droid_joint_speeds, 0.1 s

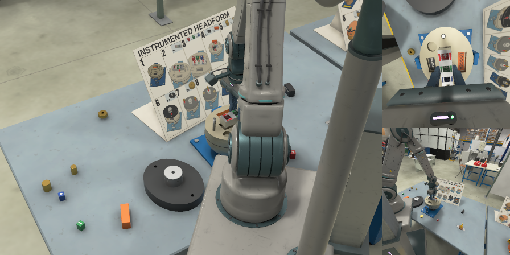R joints 78 19 4 137 -6 23 -114, 147 -328 167, -2 -1 -100, 71 -71 0, 30. Torso joints 598. Base. Camera 22 767 1079, 17 -73 -66, -97 -24 1

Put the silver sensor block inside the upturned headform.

[-0.17, 0.02, -0.13, 0.03, -0.14, -0.08, 0.19, 0.82, 0.000, 0.000, 0.000, 0.00]
